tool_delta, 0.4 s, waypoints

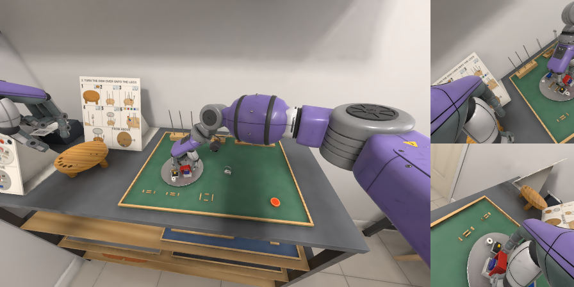R -101 385 339, 1 100 2, -100 1 -1, 16, tips 16 26 124, 17 69 126, 7 45 63, -10 43 56. L -332 176 235, 0 100 1, -15 0 -99, 16, tips 15 -25 124, 15 -69 126, 7 -44 74, -10 -40 66. Base. Head 0 39. Camera 426, 0 63 78, 100 0 0

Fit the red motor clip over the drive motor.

R499500500500500500485t502532488i503467486m500500501r500500499 L500499500t500500500i500500500m500500500r500500500 B500500500 E500500
